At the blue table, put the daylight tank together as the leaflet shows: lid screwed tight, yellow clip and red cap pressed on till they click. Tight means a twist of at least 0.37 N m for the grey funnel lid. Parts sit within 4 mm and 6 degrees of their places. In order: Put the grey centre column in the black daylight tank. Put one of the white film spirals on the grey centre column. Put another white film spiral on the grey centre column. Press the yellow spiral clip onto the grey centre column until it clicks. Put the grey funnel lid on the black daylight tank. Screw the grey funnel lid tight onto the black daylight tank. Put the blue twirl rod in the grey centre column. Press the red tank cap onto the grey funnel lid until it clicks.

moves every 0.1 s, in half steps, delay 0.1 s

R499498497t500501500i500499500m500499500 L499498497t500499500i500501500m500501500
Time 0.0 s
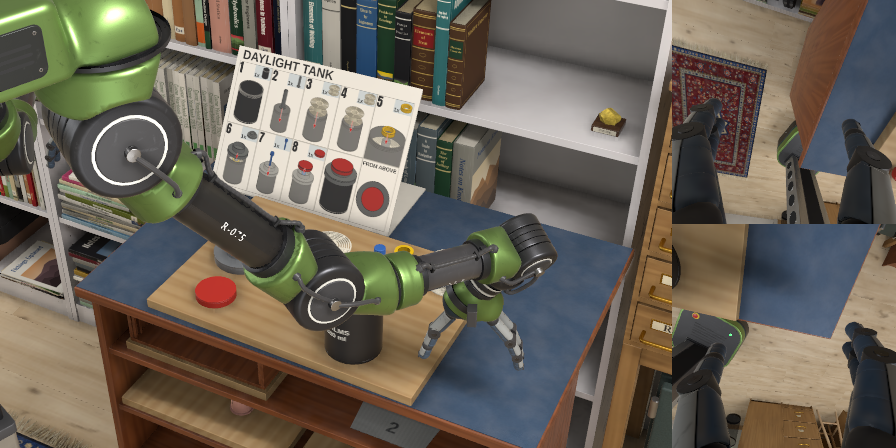C536 R554795563505600504599496486126t500425646i512574647m488574647e494721517 L376795700503600509595500469126t500575645i512426647m488426647e366730614

R493498508500508500500t500509500i500491500m500491500 L510484494505500498500t500491500i500509500m500509500
R483496522500518500500t500512500i500488500m500488500 L529464489511500497500t500488500i500512500m500512500
R473494540499530502500t500511500i500489500m500489500 L552440481519500495500t500489500i500511500m500511500
R466492552499540502500t500510499i500490499m500490499 L571420476524498493500t500496501i500502501m500502501
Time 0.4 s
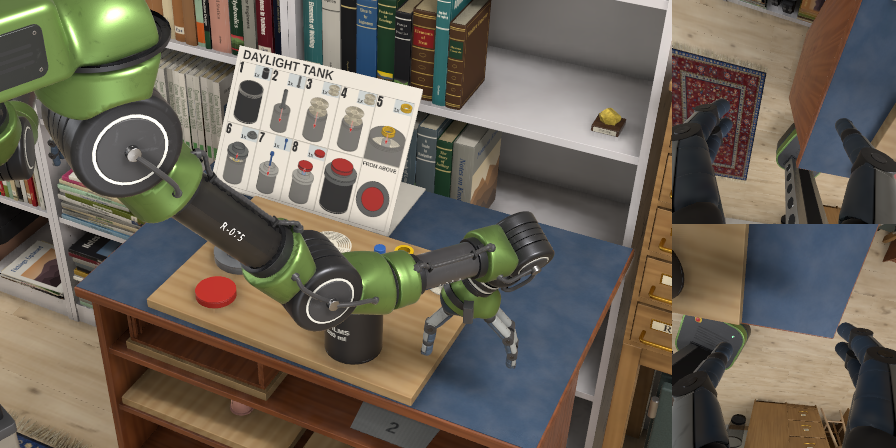C536 R552795566505600503597496477109t500436646i512562647m488562647e493721518 L380791699504599514595500469110t500564646i512437647m488437647e367732610

R463490557499546502500t500511500i500489500m500489500 L579408473528498491500t500485502i500511502m500511502
R460490560499548502500t500511500i500489500m500489500 L585404472530498492500t500495500i500504500m500504500
R460490563499548502500t500512500i500488500m500488500 L585404472531498490500t500485501i500513501m500513501
R459490564500548500500t500511500i500489500m500489500 L585404472531498490500t500506498i500497498m500497498
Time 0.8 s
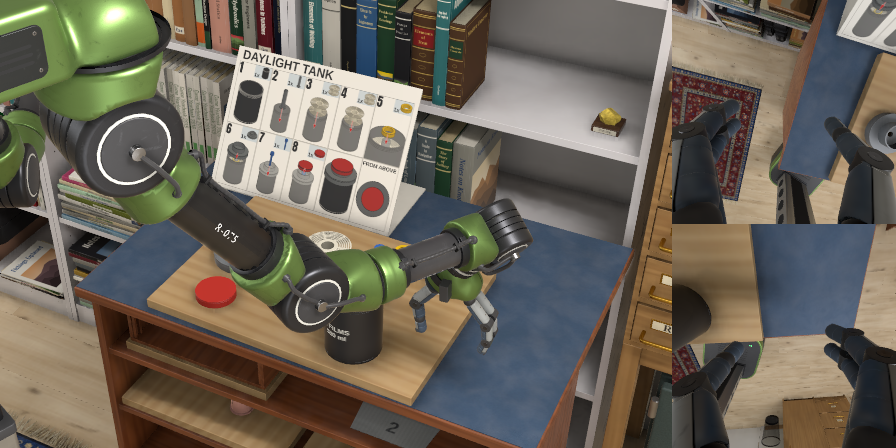C536 R547793575504600500589496455087t500447646i512551647m488551647e489723519 L392777695507596528596501471095t500555647i512444648m488444648e370736601

R457490570502546501500t500511500i500489500m500489500 L585404472529500489500
R453488572501546503500t500511500i500488500m500488500 L585404472529500489500
R449486584501546503500t500512500i500488500m500488500 L585404472531500490500
R441486593499548502500t500504500i500498500m500498500 L584404473531498490500
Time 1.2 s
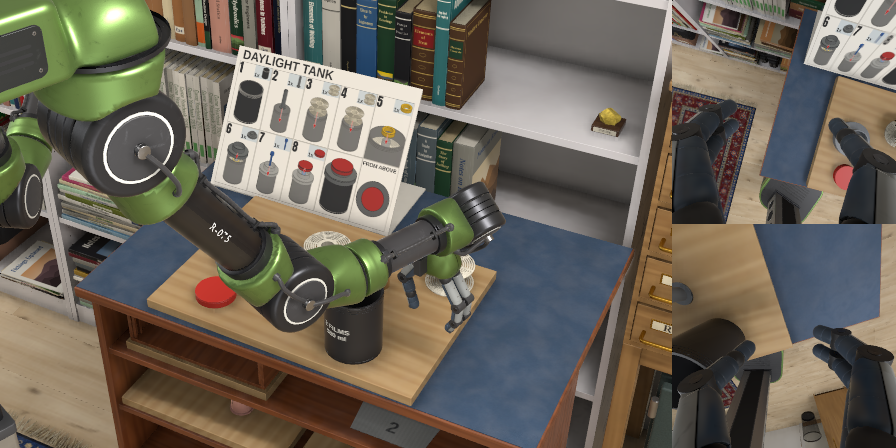C536 R539791589503600498572497430056t500463646i512536647m488536647e483725522 L408759691513588546596501471103t500560645i512441646m488441646e373739589

R435486604500544500500t500509498i500493499m500493499 L585404474531498490500i500499500m500499500
R431484611500538500500t500504500i500495500m500495500 L584404473531500490500
R429482614502530501500t500509498i500492499m500492499 L584404473531500490500
R428482616502522501500t500519495i500485497m500485497 L584404473531500490500
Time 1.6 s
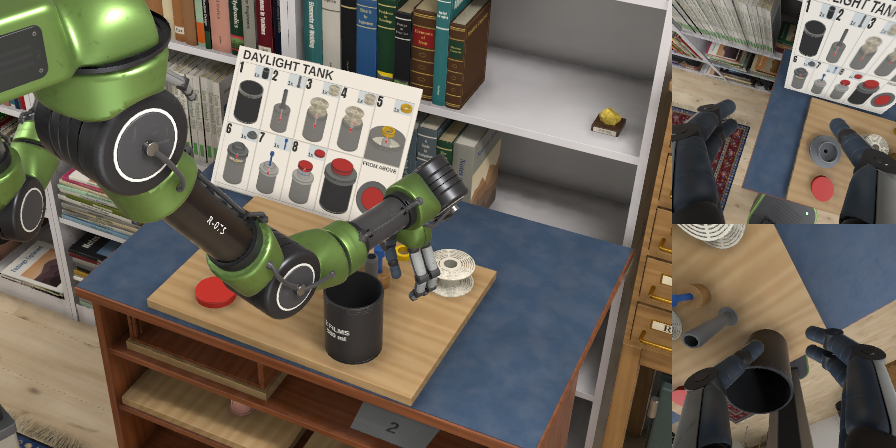C536 R529789605502600497555496417044t500469645i512531647m488531647e480725527 L421745688517579559596501472104t500561645i512440646m488440646e374739585

R432484609502516501500t500505499i500496499m500496499 L578410475528498491500
R439486597500512500500t500495502i500503501m500503501 L570420477525498491500
R455488569500510500500 L551442483519500495500
R474492538 L529466489
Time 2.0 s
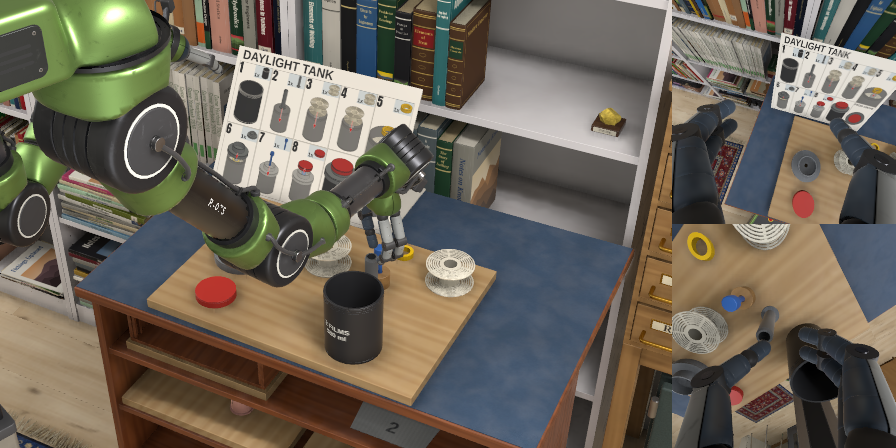C536 R518787624501600496546496411037t500473645i512527646m488527646e477719539 L435729684519567572596501473104t500561645i512440646m488440646e376740583

hold
L501494494501500498500
L500498496
hold
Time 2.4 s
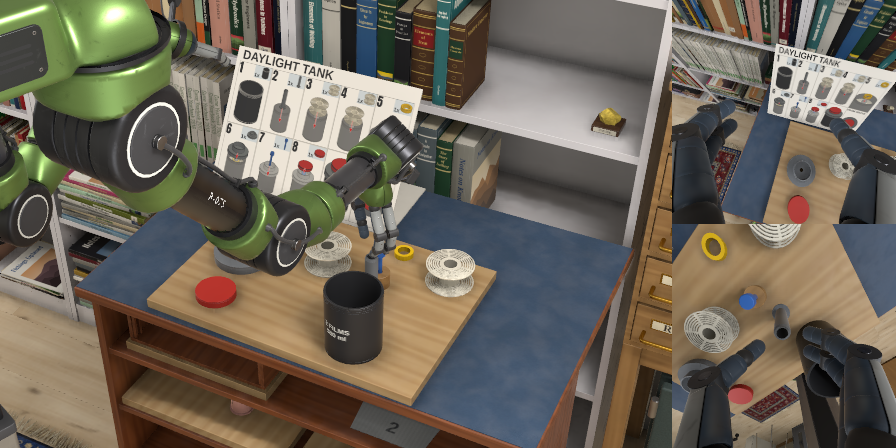C536 R516787626501600496545496411041t500470646i512529647m488529647e477718540 L436727684520565573596500473104t500561645i512440646m488440646e376740584

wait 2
R500498496 L497498496
hold
R498496495 L498498495
hold
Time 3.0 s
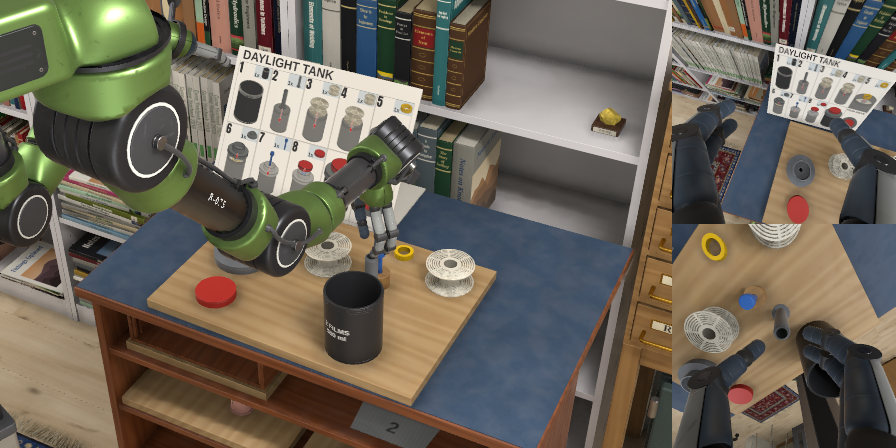C536 R516787626501600497545496411041t500470646i512529647m488529647e477718540 L436727684520565573596500473104t500561645i512440646m488440646e376740583

hold
hold
R499502497
R499520502
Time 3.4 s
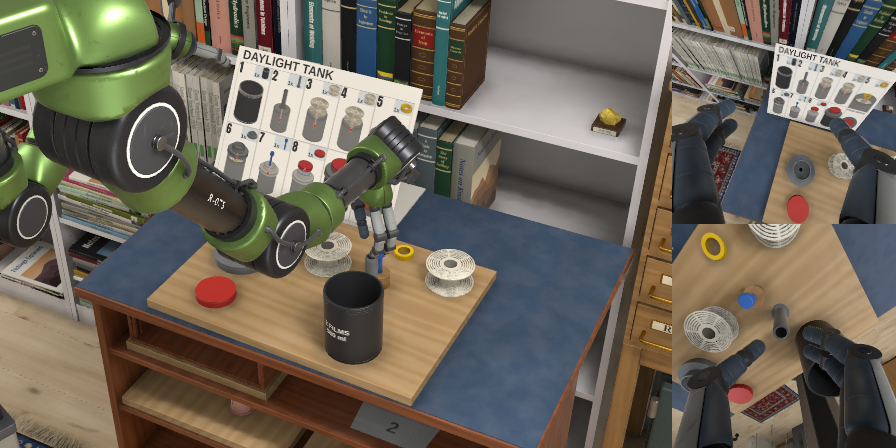C536 R516786626501600497545496411041t500470646i512529647m488529647e476719540 L436727683520565573596500473104t500561645i512440646m488440646e376740583

R497540505
R497552505
R499552502
R501536498
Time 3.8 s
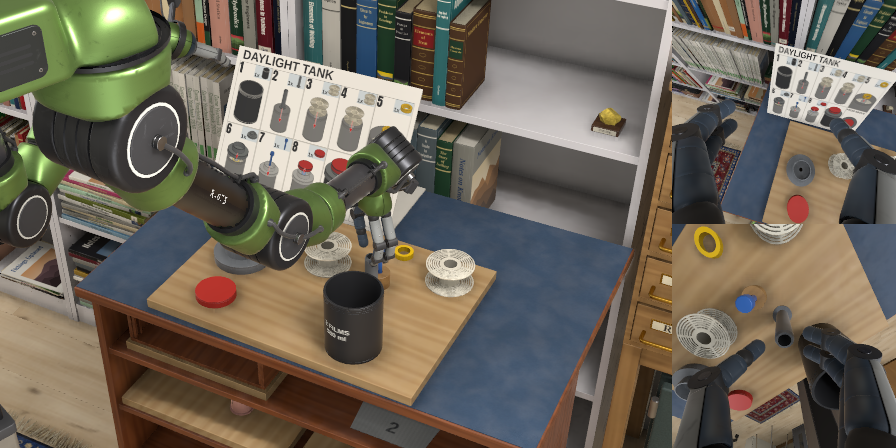C536 R516794627501600496545496411041t500470646i512529647m488529647e478716543 L436727683520565573596500473104t500561645i512440646m488440646e376740583

R499520497
hold
R497498496
hold
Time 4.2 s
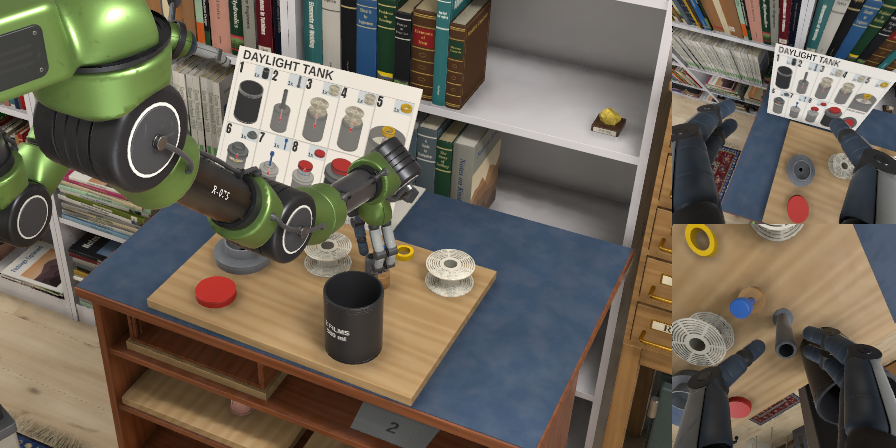C536 R516797627501600496545496411041t500470646i512529647m488529647e478715543 L436727683520565573596500473104t500561645i512440646m488440646e376740583

hold
R499498497
Rt500505500i500495500m500495500
hold
Rt500505500i500495500m500495500
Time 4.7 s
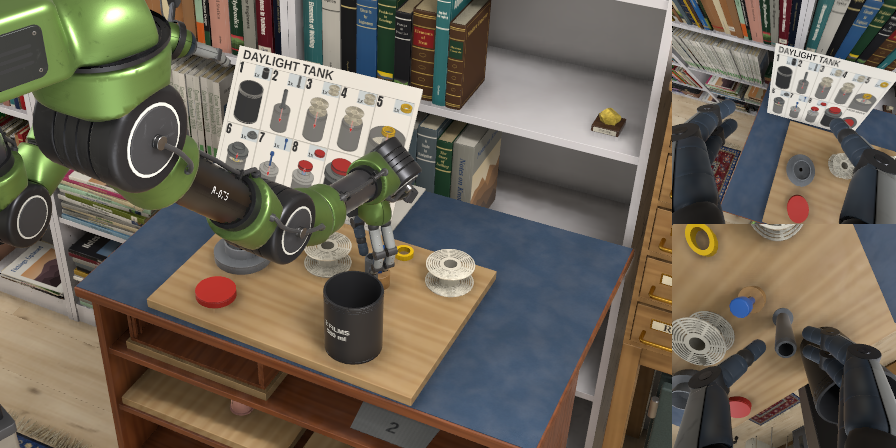C536 R516797627501600497545496411035t500473646i512526647m488526647e478715543 L436727683520565573596500473104t500561645i512440646m488440646e376740583

Rt500505500i500495500m500495500
Rt500505500i500495500m500495500
Rt500505500i500495500m500495500
Rt500505500i500495500m500495500
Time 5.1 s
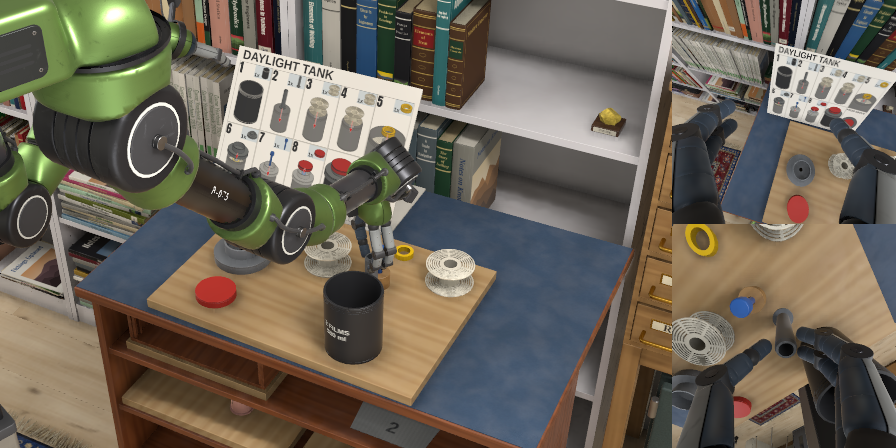C536 R516797627501600497545496411024t500479646i512520647m488520647e478715543 L436727683520565573596500473104t500561645i512440646m488440646e376740583

Rt500505500i500495500m500495500
Rt500505500i500495500m500495500
Rt500505500i500495500m500495500
Rt500501500i500498500m500499500
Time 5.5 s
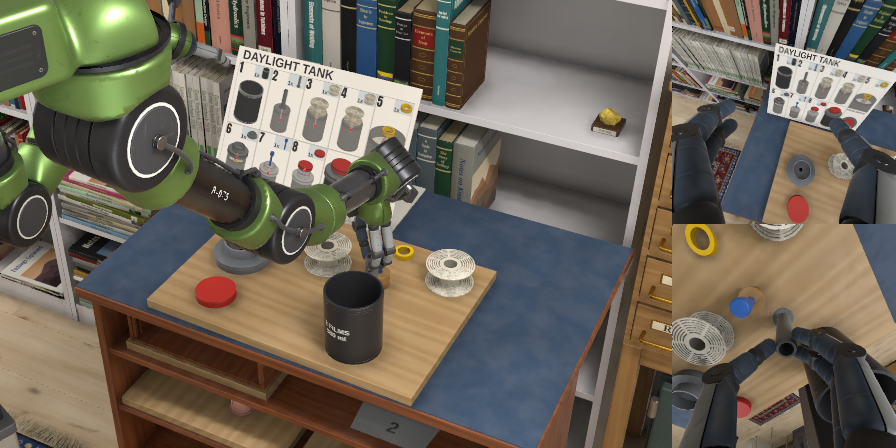C536 R516797627501600497545496411015t500484646i512516647m488516647e478715543 L436727683520565573596500473104t500561645i512440646m488440646e376740583

Rt500505498i500497499m500496499
Rt500509496i500493497m500493497
Rt500513494i500491496m500490496
R499482497
R499456497i500490496m500490496
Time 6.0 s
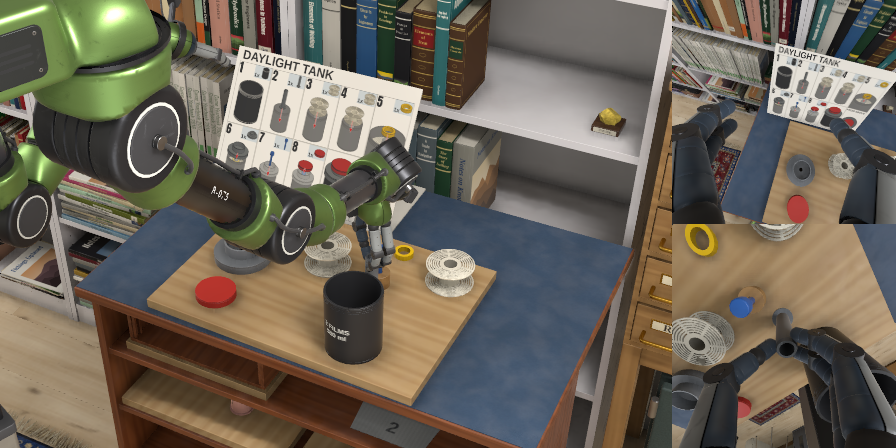C536 R516797627501600496545496411013t500485645i512515647m488515647e478716543 L436727683520565573596500473104t500561645i512440646m488440646e376740583

R499424497t500511496
R499396497
R498380492
R496374486
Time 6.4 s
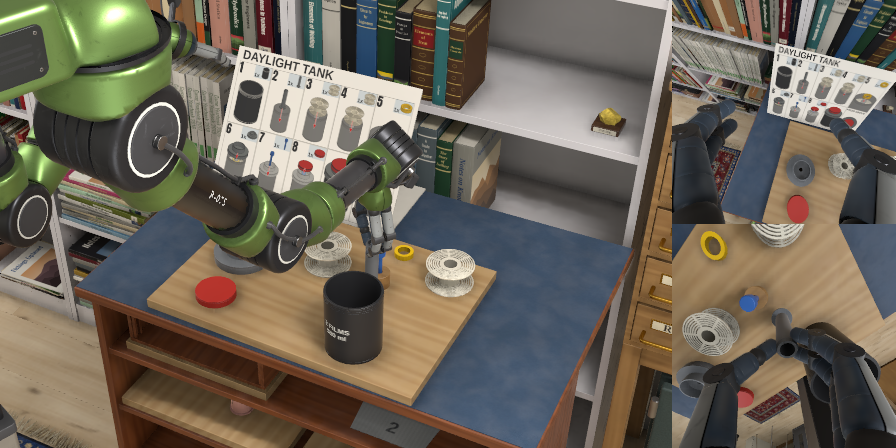C536 R516784627502600497545497411013t500485645i512515646m488515647e476719540 L436727683520565573596500473104t500561645i512440646m488440646e376740583

R491384467500502500500
R483400440
R474430412500504500500
R467462390499504502500
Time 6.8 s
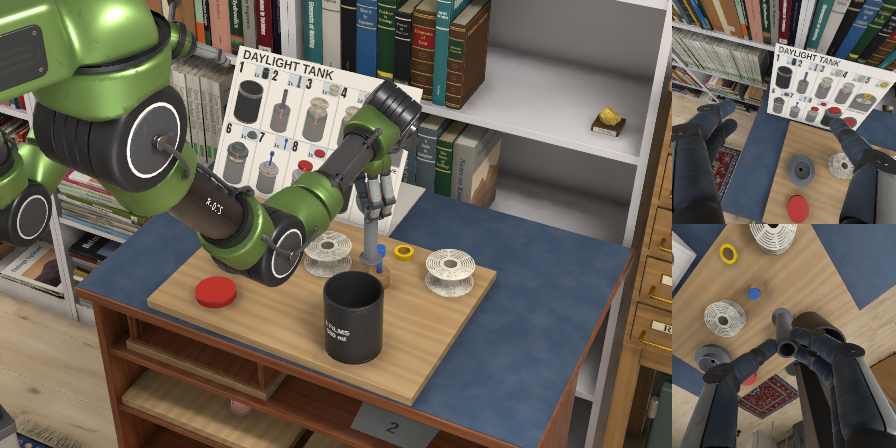C536 R514765622502600498544497410013t500485645i512515646m488515646e473724534 L436727684520565573596500473104t500561645i512440646m488440646e376740583

R465486386499506502500
R469498396
R478502421
R487502454497502501500
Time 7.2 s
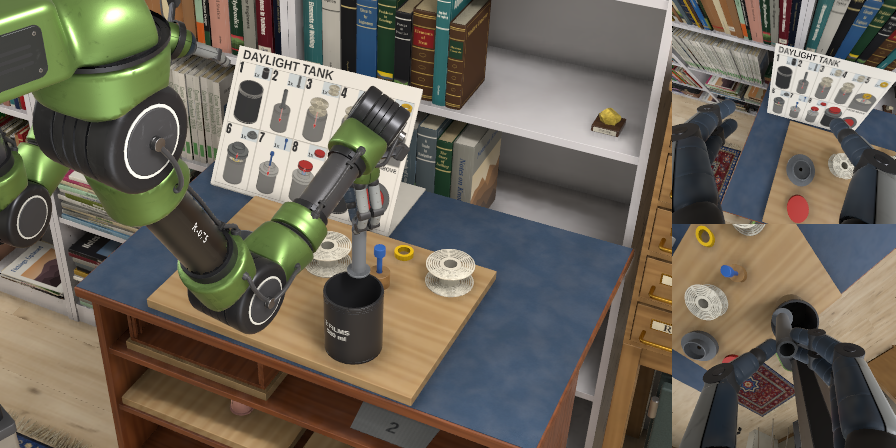C536 R510762606502600498542497409013t500485645i512515646m488515646e468731523 L436727683520565573596500473104t500561645i512440646m488440646e376740583

hold
hold
hold
hold
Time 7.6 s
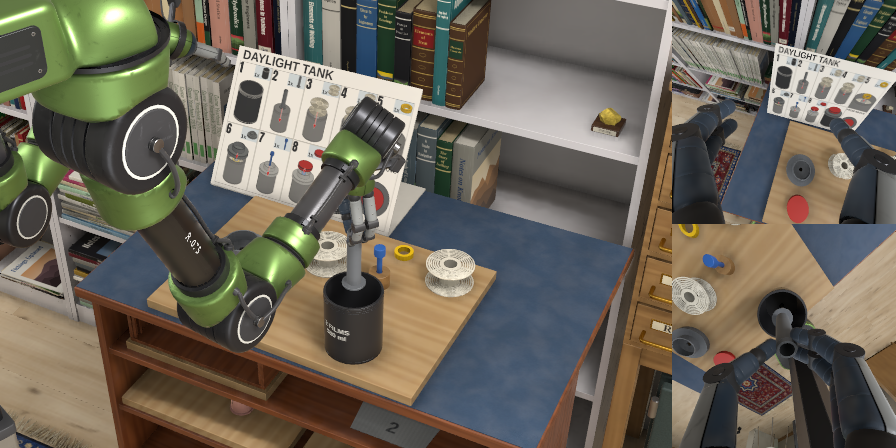C536 R508763600501600497541497409013t500485645i512515646m488515646e466733519 L436727683520565573596500473104t500561645i512440646m488440646e376740583

R497524496498500499500
R497552498497500498500
R497580498
R498594499
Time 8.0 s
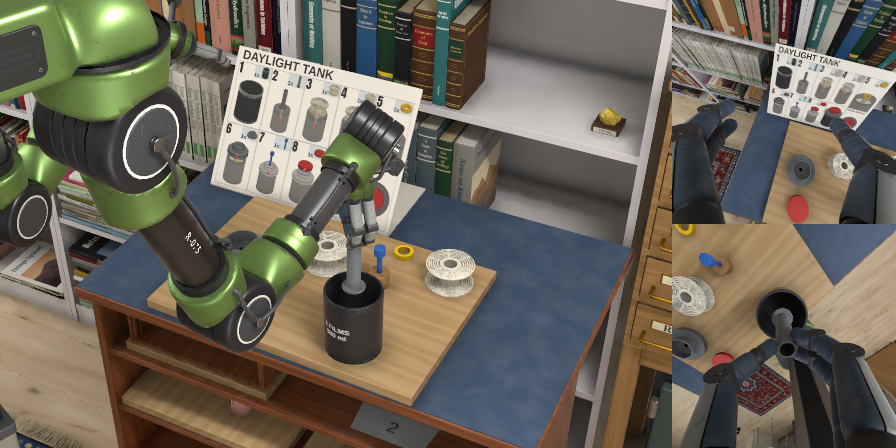C536 R508768600502600495541495409013t500485645i512515646m488515646e465733519 L436727683520565573596500473104t500561645i512440646m488440646e376740583

R499602497
R499604497
R497592496
R499578497
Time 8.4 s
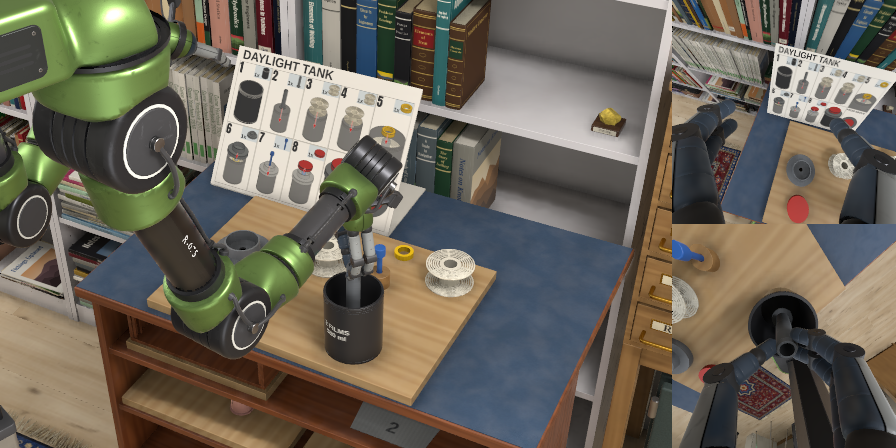C536 R508785600502600495541494409013t500485645i512515646m488515646e463734517 L436727683520565573596500473104t500561645i512440646m488440646e376740583

R499560497
R499546497
R499526497
hold
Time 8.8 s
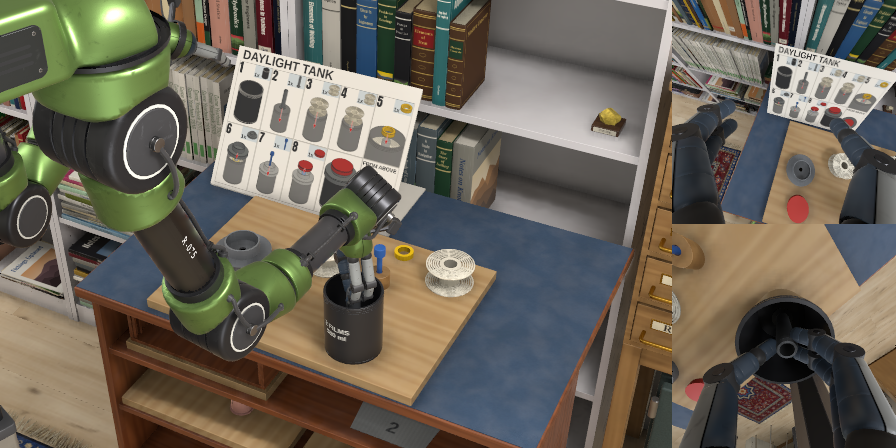C536 R508795600502600495541494409013t500485645i512515646m488515646e463734517 L436727683520565573596500473104t500561645i512440646m488440646e376740583

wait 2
Rt500505498i500495498m500495498
Rt500501500i500499500m500499500
Rt500498500i500502500m500501500
Rt500497500i500503500m500503500
Ri500503500m500503500
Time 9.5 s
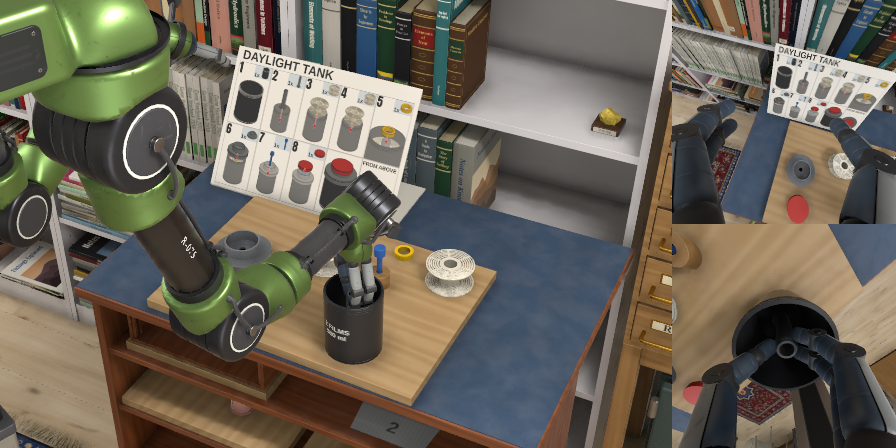C536 R508796600502600495541495409017t500483645i512517646m488517647e463734517 L436727683520565573596500473104t500561645i512440646m488440646e376740583

R498500499t500498500
hold
Rt500498500i500501500m500501500
R499492497
R499478497
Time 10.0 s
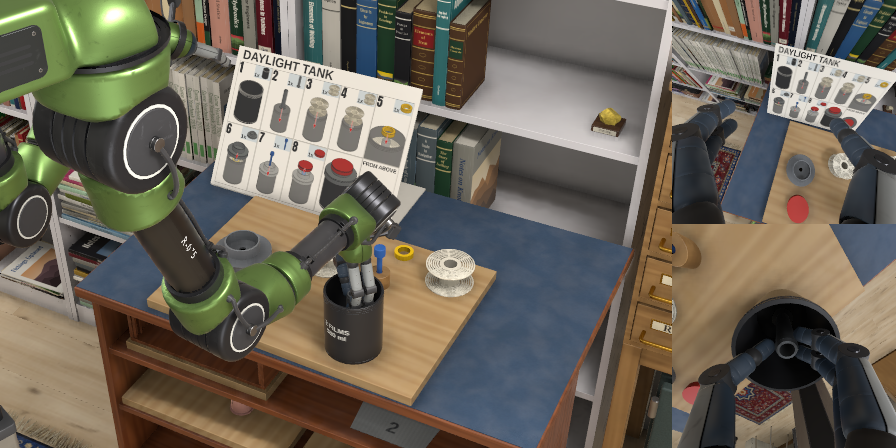C536 R508796600502600495541495409021t500481645i512519647m488519647e463734517 L436727683520565573596500473104t500561645i512440646m488440646e376740583

R499466497
R499460497
R499466497
hold
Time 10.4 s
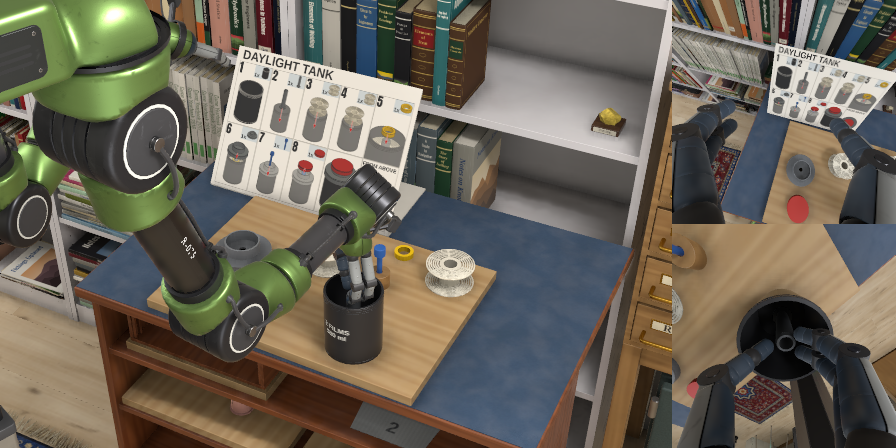C536 R508791600502600495541495409022t500480645i512519647m488519647e463734516 L436727683520565573596500473104t500561645i512440646m488440646e376740583

hold
hold
hold
R504470493502500497500t500491500i500509500m500509500 L523502488500506500500
R512440484504500493500t500483500i500517500m500517500 L551506478500512500500
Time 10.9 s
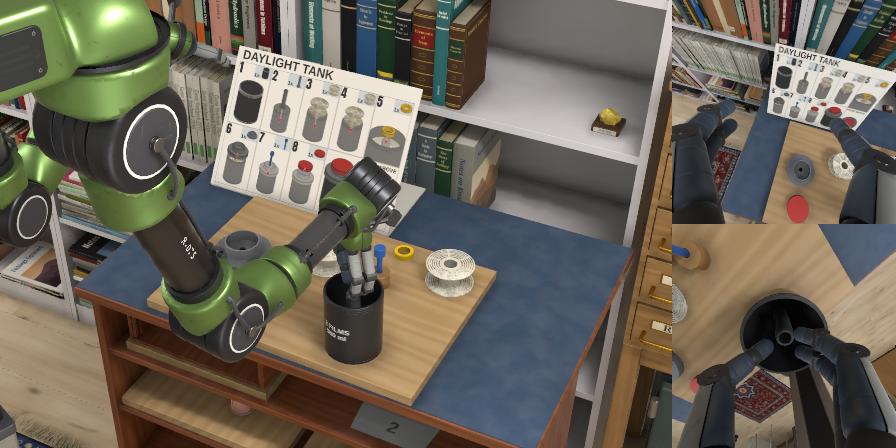C536 R508789600502600495541495409023t500480645i512519647m488519647e463734516 L437727683520565573596500473104t500561645i512440646m488440646e376740583

R530414462508502482500t500476500i500524500m500524500 L583510466501518498500
R549406440513504473500t500473500i500527500m500527500 L601510458503520499500
R562404427515504465500t500472500i500528500m500528500 L610512454503522499500
R565402420516504463500t500473500i500524500m500528499 L614512452503524499500
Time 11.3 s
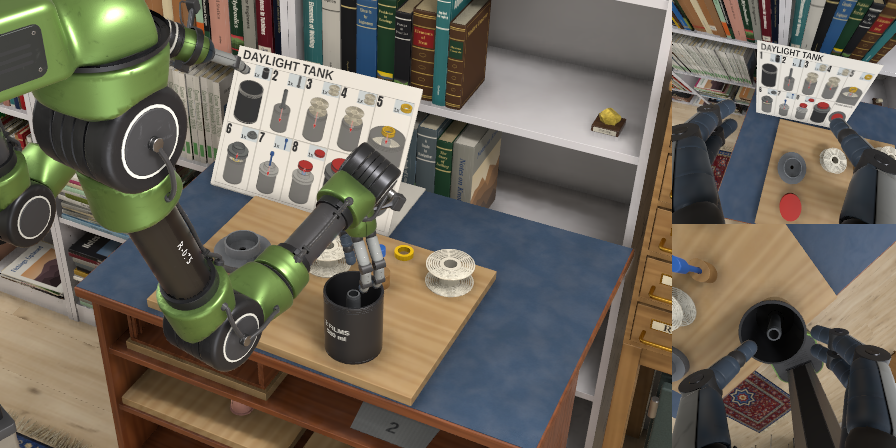C536 R512778596511599499540495408068t500457646i512541647m488541647e461736512 L448729679526565571594500465104t500561645i512440646m488440646e378739584

R565402420517504461500i500520499m500520499 L613514453501526498500
R564402421517506461500t500490499 L613514453501526498500
R566402422515506460500 L612516455501526498500
R566402422515506460500 L615514454501524498500
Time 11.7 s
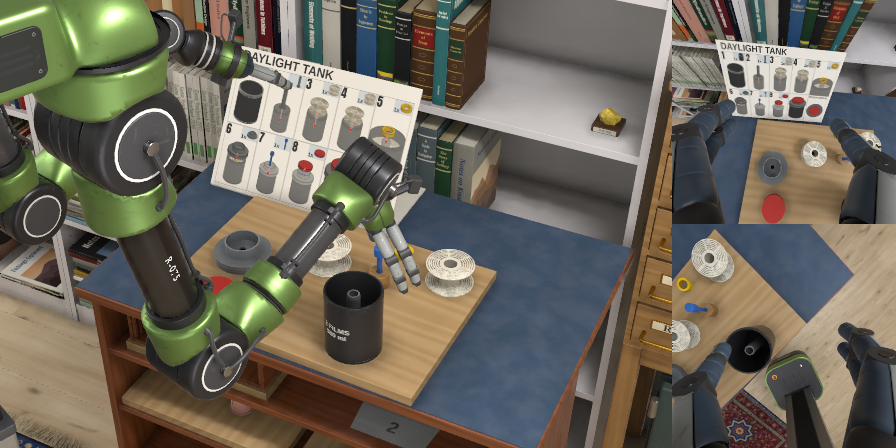C536 R524761583532594509536496407121t500430646i512568647m488569647e456739503 L467732671536564568588500453104t500561645i512440646m488440646e382739586

R566404422515504460500t500499500 L615514454501524498500
R564404421517504461500 L612512455501524498500
R564404421517504461500 L600512460500522500500
R564404423517506461500 L584510464500520500500
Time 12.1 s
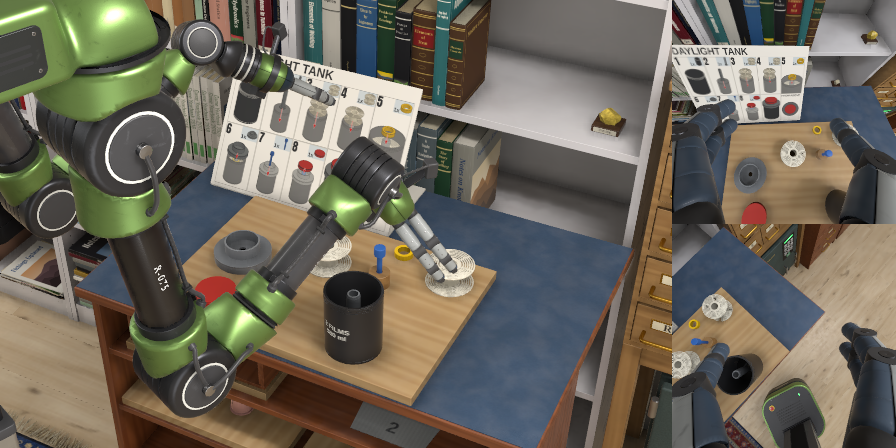C536 R537743569555582517533498406124t500429645i512570646m488570647e452740496 L490735663546563562580500440104t500561645i512440646m488440646e391737589

R560412430515506465500 L554506477
R549424440513504468500
R531450460507504479500 L505500496
hold
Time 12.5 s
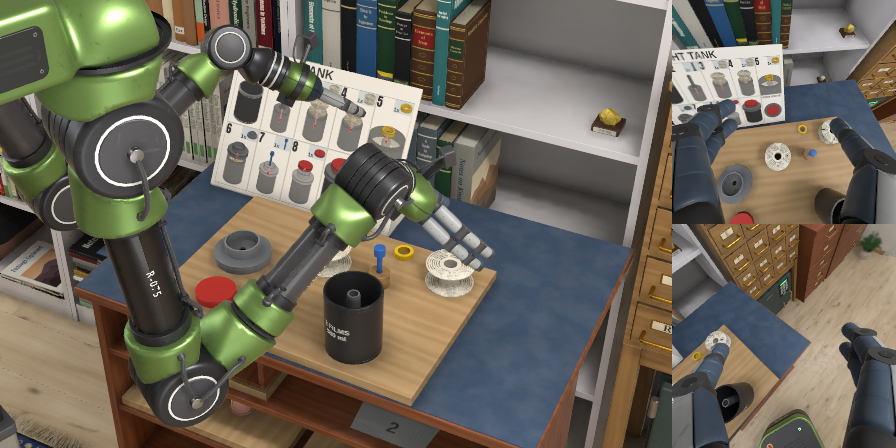C536 R547730559569569522531500405124t500429645i512570646m488570647e452740494 L499736659550564559576501435104t500561645i512440646m488440646e394735590

hold
hold
hold
hold
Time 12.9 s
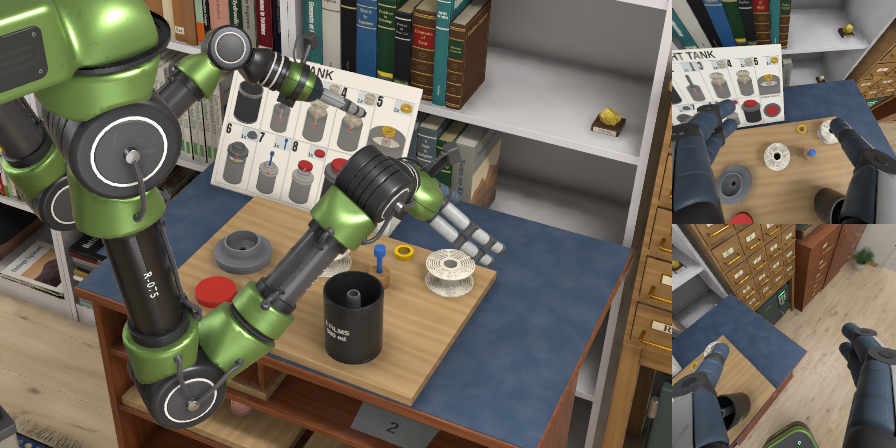C536 R549727556572566522529500404124t500429645i512570646m488570647e451740494 L499736659550564558575500434104t500561645i512440646m488440646e394735590

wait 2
R496498500 L496496500
hold
L496498500
hold
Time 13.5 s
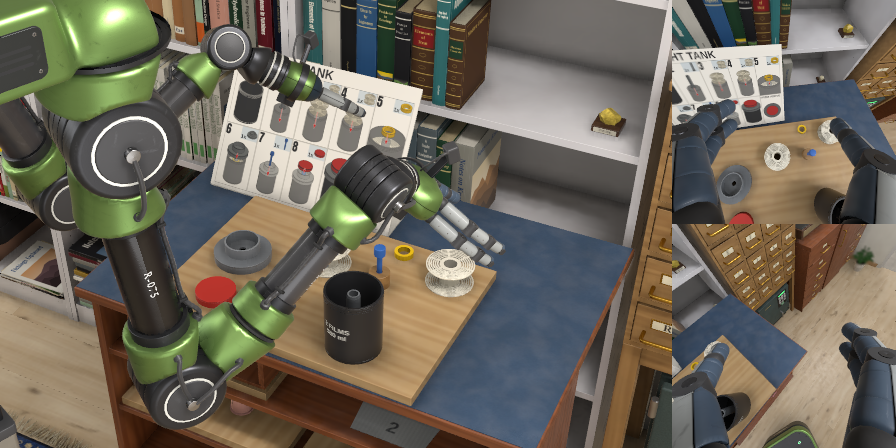C536 R548727556572566522529500404124t500429645i512570646m488570647e451740494 L499736660550564558575500434104t500561645i512440646m488440646e394735591

hold
R498500499 L498500499
R498506499e502508501 L498506499e502508501
R498516499e502518501 L498516499e502518501
R498528499e502530501 L498528499e502530501
R498540499e502542501 L498538499e502540501
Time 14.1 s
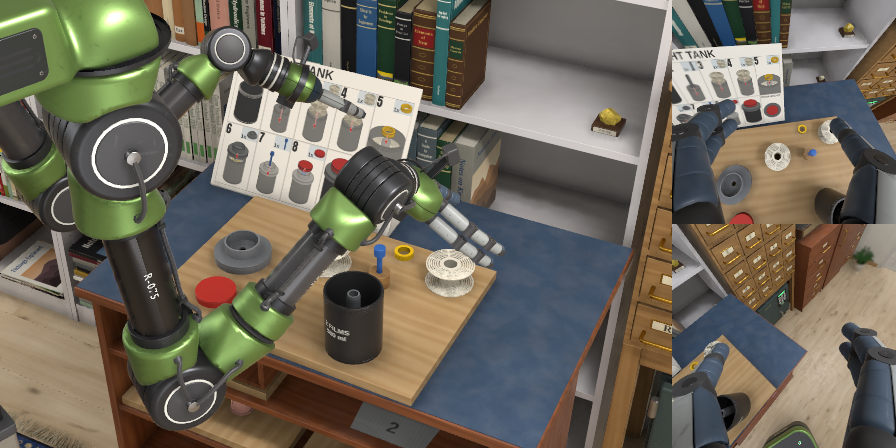C536 R549728556572566522529500404124t500429645i512570646m488570647e451742494 L499738660550563558575500434104t500561645i512440646m488440646e394738590

R498550499e500548500 L498548499e500548500
R497558498e497552498 L498558499e498552499
R497560498e495552497 L497562498e497554498
R497556498e497552498 L497558498e498554499
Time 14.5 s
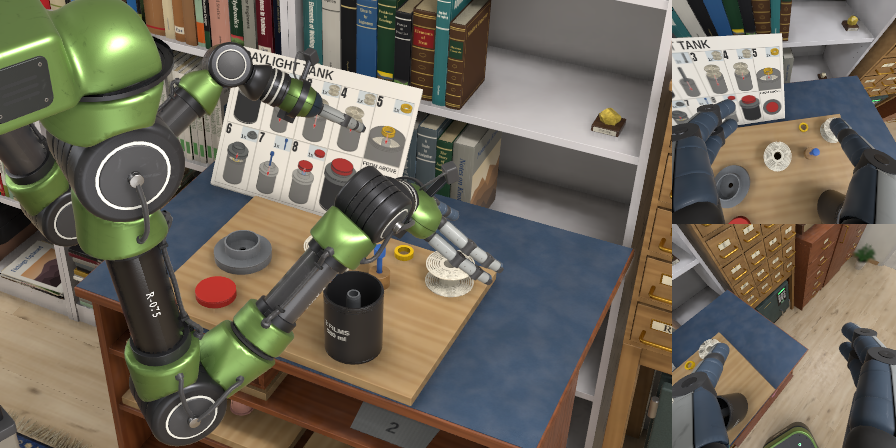C536 R549737556572566522529500404124t500429645i512570646m488570647e451751493 L499746660550563558575501434104t500561645i512440646m488440646e394746590

R498552499e500552500 L497552498e500552500
R498550499e502552501 L498550499e502552501
R498552499e502552501 L498552499e502552501
R498550499e502552501 L498550499e502552501
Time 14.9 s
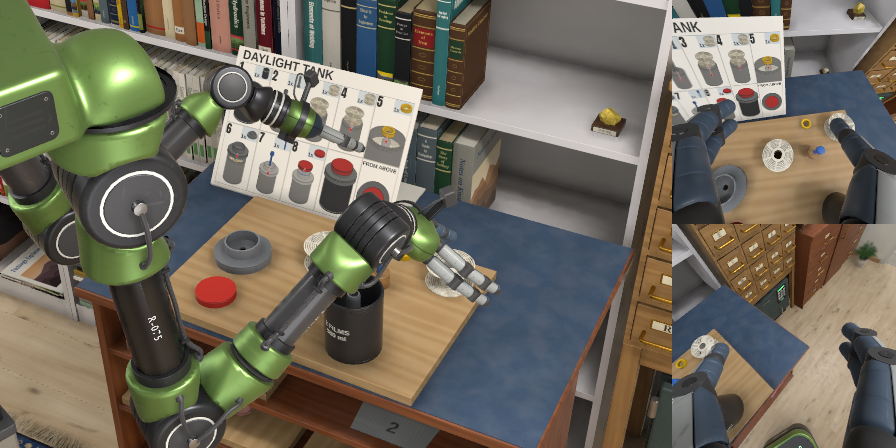C536 R548747556572566522529500404124t500429645i512570646m488570647e450759493 L499756659550563559575500434104t500561645i512440646m488440646e394755590

R498552499e500552500 L498552499e502552501
R498550499e502552501 L498550499e502552501
R498550499e502552501 L498548499e502552501
R497550498e500552500 L498550499e502552501
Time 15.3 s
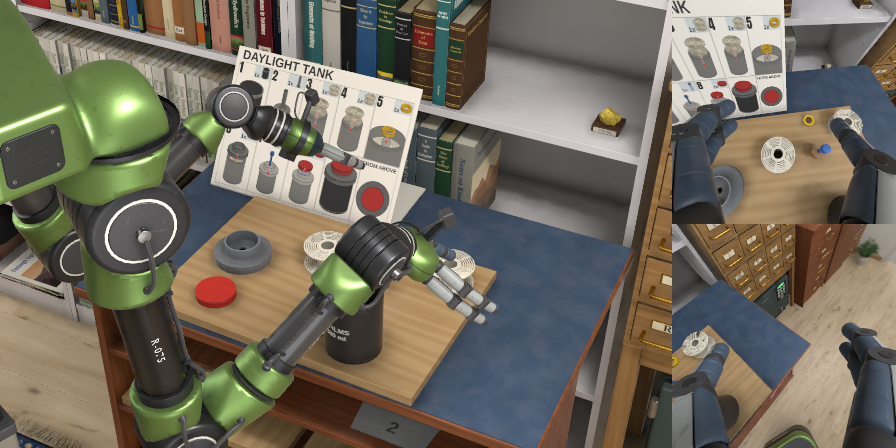C536 R549754556572566522529500404124t500429645i512570646m488570647e450766493 L499764660550563558575500434104t500561645i512440646m488440646e394762590

R498550499e502552501 L498550499e502552501
R498550499e502552501 L498550499e502552501
R498548499e503552502 L498548499e502552501
R498550499e502552501 L498550499e502552501
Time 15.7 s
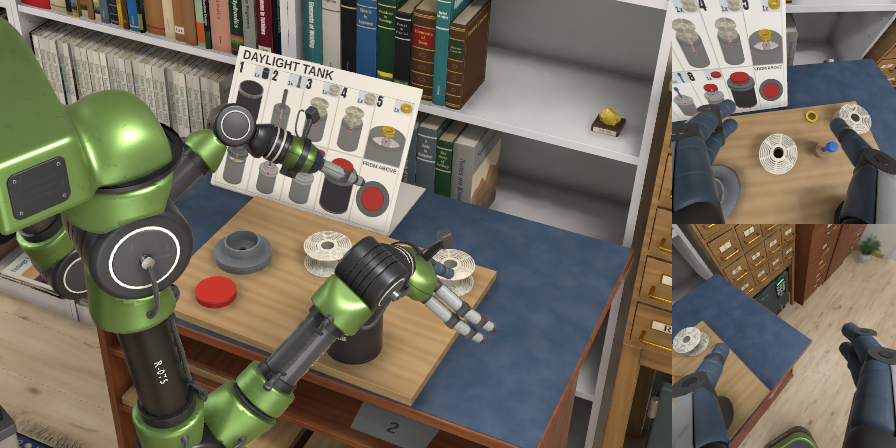C536 R549763556572566522529500404124t500429645i512570646m488570647e450775493 L499772660550563558575500434104t500561645i512440646m488440646e394770590

R498548499e502552501 L498548499e502552501
R498550499e500552500 L497550498e500552500
R498550499e500552500 L497550498e500552500
R497550498e500552500 L498552499e500552500
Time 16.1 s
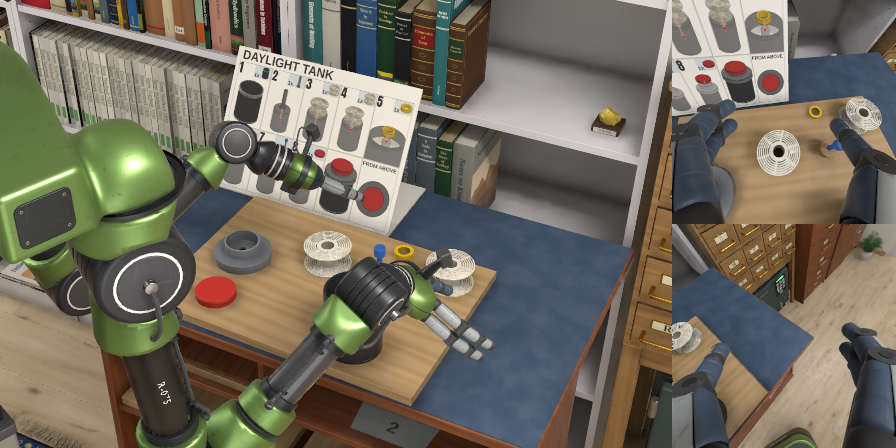C536 R549773556572566522529500404124t500429645i512570646m488570647e450786493 L499782659550563559575500434104t500561645i512440646m488440646e394781590

R497550498e502552501 L498550499e502552501
R498550499e502552501 L498550499e502552501
R498550499e502552501 L498548499e502552501
R498550499e502552501 L498550499e502552501
